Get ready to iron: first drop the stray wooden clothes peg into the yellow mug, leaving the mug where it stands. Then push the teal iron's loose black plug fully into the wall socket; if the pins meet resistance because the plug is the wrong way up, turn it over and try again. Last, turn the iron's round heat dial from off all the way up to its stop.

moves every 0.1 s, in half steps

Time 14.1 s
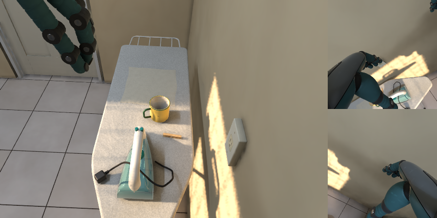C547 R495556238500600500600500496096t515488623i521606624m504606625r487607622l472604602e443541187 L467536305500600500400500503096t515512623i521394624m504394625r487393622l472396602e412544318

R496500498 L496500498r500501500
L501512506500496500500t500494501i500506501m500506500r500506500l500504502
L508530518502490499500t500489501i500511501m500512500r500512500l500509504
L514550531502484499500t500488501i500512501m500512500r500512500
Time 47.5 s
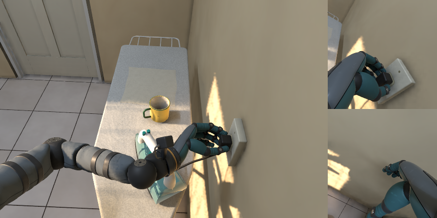C547 R495556238500600500600500496096t515488623i521606624m504606625r487607622l472604602e443541186 L543623341598519499499501400027t514472624i520430626m504430626r488437622l472435609e436634338

Lt500505500i500496500m500496500r500494500l500494500
Lt500511500i500492500m500492500r500484499l500488500
Li501494500m500495499r500484499l500489500
Lt501506500i501498500r500490499
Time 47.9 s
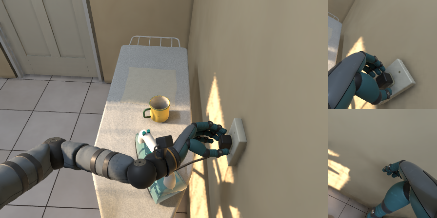C547 R495556238500600500600500496096t515488623i521606624m504606625r487607622l472604602e443541186 L543623341598519499499501400043t514482624i521423625m504423625r488422621l472422610e436634338

Lr500498500
Lr500502501
L495498496
L476492498
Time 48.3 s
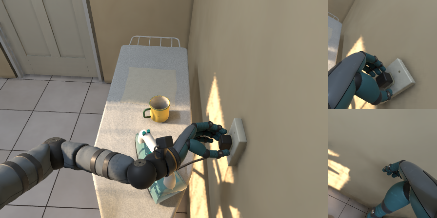C547 R496556238500600500600500496096t515488623i521606624m504606625r487607622l472604602e443541186 L542622341598519499499501400044t515483624i521424626m504424625r488423622l472421609e436634338

L453486502498500501500t500502501i500498500m500498501r500499500l501498500e464496514
L450488506501506509500t500506501i500494500m500495501r500495500l501494500e457484521
L464492510506514518500t500505500i500495500m500495500
L479496508507520524500
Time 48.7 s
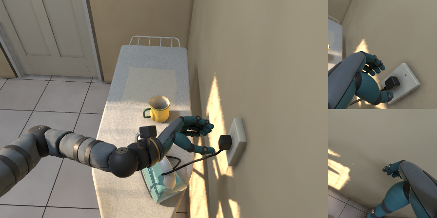C547 R495556238500600500600500496096t515488623i521606624m504606625r487607622l472604602e443541186 L533621343596528492491503400054t515488625i521419626m504419625r488419622l473416609e427629343

L490498506507522528500
L494498506508522530500
L494498506509522527500
L494498506509522527500
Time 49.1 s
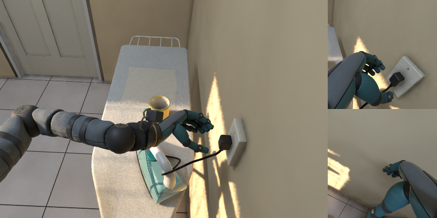C547 R496556238500600500600500496096t515488623i521606624m504606625r487607622l472604602e443541186 L532622344585549479473505404055t515488624i521419626m504418625r488418622l473415609e422615348

L493500508507522528500
L495500507507522528500
L494502506508522530500
L494502506507522528500
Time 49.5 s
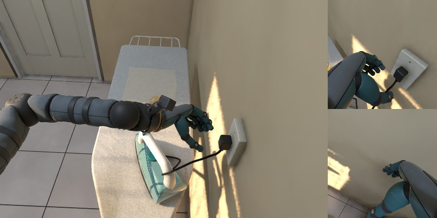C547 R495556238500600500600500496096t515488623i521606624m504606625r487607622l472604602e443541186 L531623345567568469456502410055t515488624i521419626m504418625r488418622l473415609e422607349

L494502506507524528500
L493504504509524527500
L491504505509522527500
L489506504510522529500
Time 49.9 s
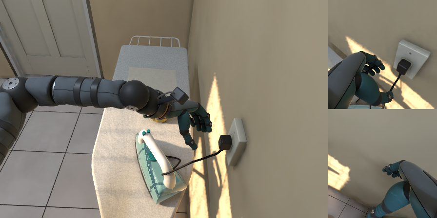C547 R495556238500600500600500496096t515488623i521606624m504606625r487607622l472604602e443541186 L529625347545582464441496419055t515488624i521419626m504418625r488418622l473415609e425594349

L486508504511522526500
L482514506511522526500
L481516507511524526500
L480518505511524526500
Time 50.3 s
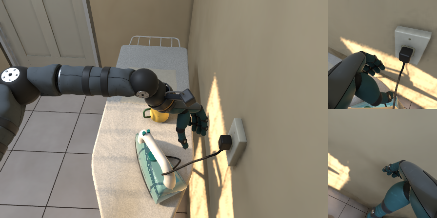C547 R495556238500600500600500496096t515488623i521606624m504606625r487607622l472604602e443541186 L525629349520591465429489430055t515488624i521419626m504418625r488418622l473415609e429585347

L479518503511524526500
L477518500511522526500
L477518500513522527500
L478518499512524528500
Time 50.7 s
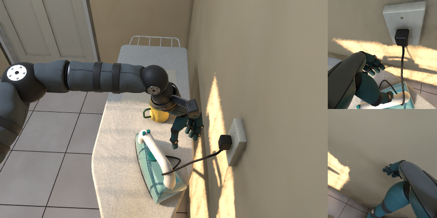C547 R495556238500600500600500496096t515488623i521606624m504606625r487607622l472604602e443541186 L520634350494596472421479442055t515488624i521419626m504418625r488418622l473415609e435580344

L478518499509522527500
L477518497509522527500
L477518497511522526500
L479520496511522526500
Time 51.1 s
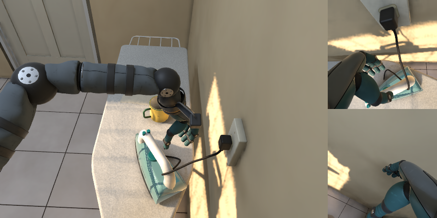C547 R495556238500600500600500496096t515488623i521606624m504606625r487607622l472604602e443541186 L515638350470594482418465454055t515488624i521419626m504418625r488418622l473415609e442577340

L476520495509522527500
L475520494510522529500
L476520495509522527500
L481516495509518523500
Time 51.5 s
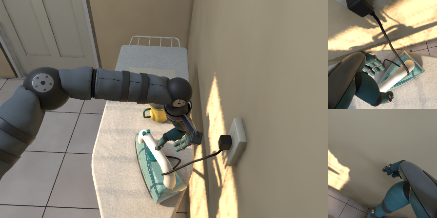C547 R496556238500600500600500496096t515488623i521606624m504606625r487607622l472604602e443541186 L510643350449586495420450465055t515488624i521419626m504418625r488418622l473415609e449577336

L484512496507514517500
L489506497503508510500
hold
hold
hold
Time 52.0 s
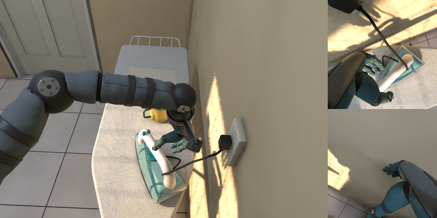C547 R495556238500600500600500496096t515488623i521606624m504606625r487607622l472604602e443541186 L508644350443582500422446468055t515488624i521419626m504418625r488418622l473415609e452577335

L498514492
L499530487499498498500
L498536485
L497534483
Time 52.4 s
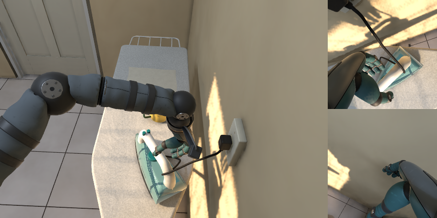C547 R495556238500600500600500496096t515488623i521606624m504606625r487607622l472604602e443541186 L509649348444583499422446468055t515488624i521419626m504418625r488418622l473415609e452578335

L491522484
L486508485
L484500488
L483498491
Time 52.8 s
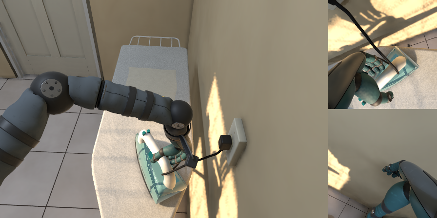C547 R495556238500600500600500496096t515488623i521606624m504606625r487607622l472604602e443541186 L507653346444583499422447468055t515488624i521418626m504418625r488418622l473415609e451579336

L482498490
L481500488
Li500505500
hold
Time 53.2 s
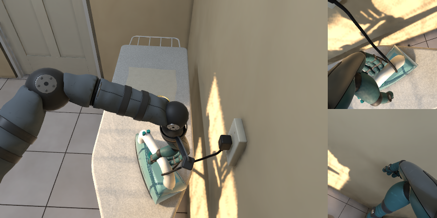C547 R496556239500600500600500496096t515488623i521606624m504606625r487607622l472604602e443541186 L506652345445583499421448467058t515488624i521413625m504417625r488418622l473415609e448578337

Li501508500
L488502495499500503500i501509500m500502500
L488502495i501509500
L487502494499502503500i500510500
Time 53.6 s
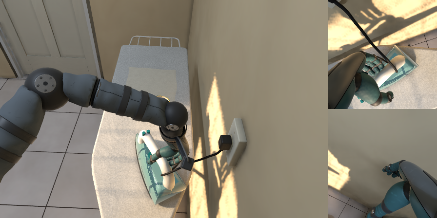C547 R496556238500600500600500496096t515488623i521606624m504606625r487607622l472604602e443541186 L505652344445584499421448467057t515488624i521414625m504418625r488418622l473415609e448578337

L482502492499504503500i500511500
L479502492499508503500i500511500
L479500492499508503500
L480500493499508503500i500512499
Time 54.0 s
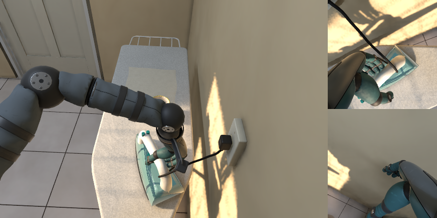C547 R496556238500600500600500496096t515488623i521606624m504606625r487607622l472604602e443541186 L504652343445584502419448472057t515488624i521415625m504418625r488418622l473415609e446578338

L483502494
L486502496i500513499
Li499513499
hold
L490500499500500504500i499514499m500499500
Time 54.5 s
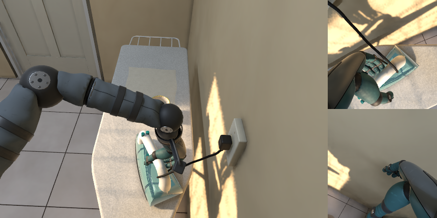C547 R496556238500600500600500496096t515488623i521606624m504606625r487607622l472604602e443541186 L503653343445584503419448473056t515488624i521416625m504419625r488418622l473415609e445578339

L497500506502502508500
L504500514502506511500
L509500523502508515500
L513498530504510519500
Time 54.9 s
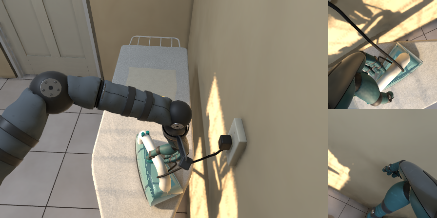C547 R495556238500600500600500496096t515488623i521606624m504606625r487607622l472604602e443541186 L505652348438578506423441475050t515488624i521428624m504418625r488418622l473415609e451579336

L505500536507516519500i500502500
L494504541507522519500i500494501
L487504545507522519500i500490501
L484504544507520519500i500491501
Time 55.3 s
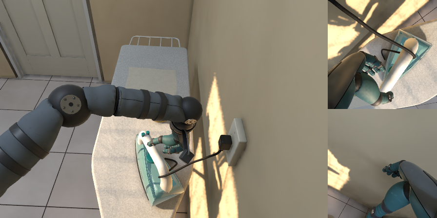C547 R496556238500600500600500496096t515488623i521606624m504606625r487607622l472604602e443541186 L504653358429567520430431484053t515488624i521422625m504418625r488418622l473415609e459583331

L485502534506518515500
L488500523505512509500i500498500
L492498510503506505500i500499500
hold
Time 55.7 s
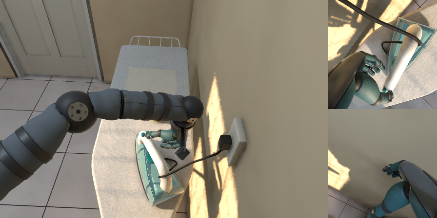C547 R495556238500600500600500496096t515488623i521606624m504606625r487607622l472604602e443541186 L502653363426562527433427487055t515488624i521419626m504418625r488418622l473415609e461586330

hold
hold
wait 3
L494498497
hold
